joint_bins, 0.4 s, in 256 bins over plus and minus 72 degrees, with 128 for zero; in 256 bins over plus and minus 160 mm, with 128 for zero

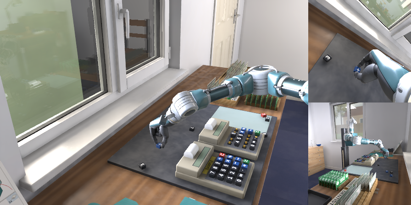R joints 82 40 -93 92 48 -69 73, 650 -136 813, 0 -1 -100, 98 -20 0, 7, tips 15 30 124, 16 60 126, 6 45 66, -10 40 58, -22 41 53. Torso joints 592. Base. Camera 225 684 1413, 43 -80 -42, -88 -47 -1

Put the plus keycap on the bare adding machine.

134 154 127 144 159 156 65 0 128 128 128 128 128 128 128 128 126 128 128 127 128 129 126 127 128 128 128
